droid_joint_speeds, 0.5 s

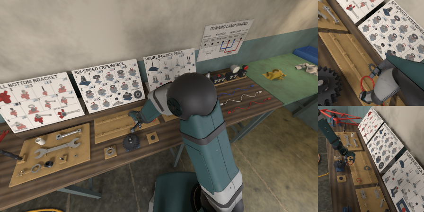R joints -43 29 122 -9 0, 428 363 113, 1 1 -100, 73 68 2, 26, tips 15 18 124, 15 73 125, 6 44 63. Torso joints 669. Base. Camera 16 181 796, 64 7 -77, 10 -99 0

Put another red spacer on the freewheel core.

[-0.31, -0.09, 0.24, -0.15, 0.02, 0.89, 0.000, 0.000, 0.000, 0.000, 0.000, 0.000, 0.000, 0.000, 0.000, 0.000, 0.000, 0.000, 0.000]
